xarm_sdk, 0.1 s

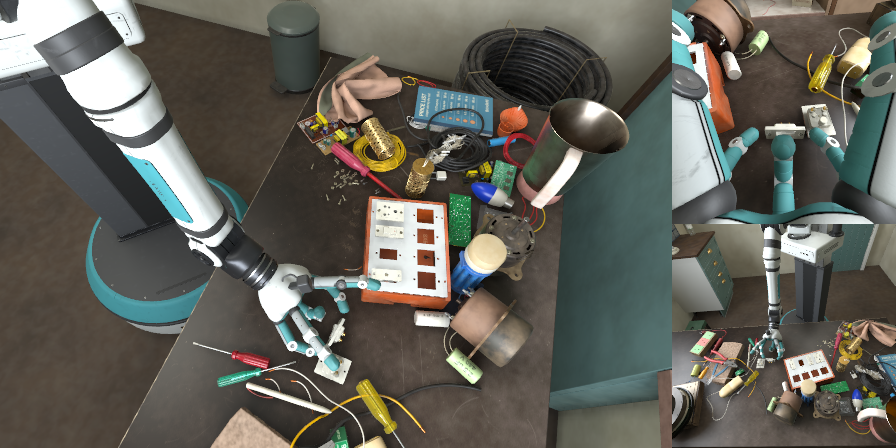R 671 326 39, 71 50 -50, 1 -72 -70, 106, tips 0 -118 127, 111 -37 129, 25 35 147, 12 -17 93, -41 -13 147. Camera 821 240 723, -43 23 -87, 43 90 2
arm.set_servo_cartesian([670.6, 326.2, 39.5, -125.7, -30.9, -34.8])
arm.set_gripper_position(567)
arm.move_thumb(0.0, -118.4, 127.1)
arm.move_index(111.3, -36.6, 129.4)
arm.move_middle(25.1, 34.6, 146.7)
arm.move_ring(12.0, -17.4, 93.4)
arm.move_little(-40.9, -13.1, 147.0)

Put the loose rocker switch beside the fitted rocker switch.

arm.set_servo_cartesian([672.5, 327.5, 29.0, -125.8, -30.9, -34.8])
arm.set_gripper_position(569)
arm.move_thumb(0.0, -118.5, 127.0)
arm.move_index(111.5, -36.7, 129.1)
arm.move_middle(25.0, 34.5, 146.6)
arm.move_ring(12.0, -17.4, 93.2)
arm.move_little(-41.7, -13.0, 146.5)
